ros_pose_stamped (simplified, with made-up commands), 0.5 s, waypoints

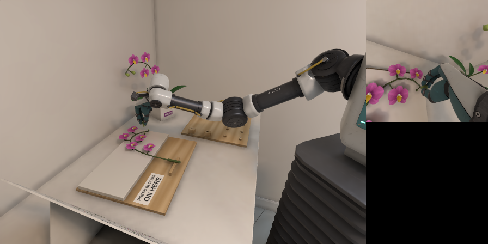R 528 -614 896, 0 0 -100, 40 -91 0, 5, tips 15 36 124, 25 56 125, 6 57 125, -10 43 56, -22 42 50. Base. Camera 659 228 1333, -32 -83 -46, -94 35 2
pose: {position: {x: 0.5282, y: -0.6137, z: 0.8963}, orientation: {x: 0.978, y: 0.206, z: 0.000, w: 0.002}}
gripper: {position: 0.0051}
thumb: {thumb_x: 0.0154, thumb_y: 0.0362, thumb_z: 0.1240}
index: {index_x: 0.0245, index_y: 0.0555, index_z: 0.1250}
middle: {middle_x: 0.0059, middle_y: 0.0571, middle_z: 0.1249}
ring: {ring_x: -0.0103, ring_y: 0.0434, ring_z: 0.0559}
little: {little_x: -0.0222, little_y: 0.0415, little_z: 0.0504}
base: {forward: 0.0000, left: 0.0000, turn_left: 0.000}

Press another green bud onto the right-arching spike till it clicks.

pose: {position: {x: 0.5282, y: -0.6138, z: 0.8872}, orientation: {x: 0.978, y: 0.206, z: -0.043, w: 0.003}}
gripper: {position: 0.0000}
thumb: {thumb_x: 0.0186, thumb_y: 0.0601, thumb_z: 0.1140}
index: {index_x: 0.0214, index_y: 0.0439, index_z: 0.1201}
middle: {middle_x: 0.0053, middle_y: 0.0455, middle_z: 0.1194}
ring: {ring_x: -0.0104, ring_y: 0.0436, ring_z: 0.0559}
little: {little_x: -0.0217, little_y: 0.0415, little_z: 0.0508}
base: {forward: 0.0000, left: 0.0000, turn_left: 0.001}
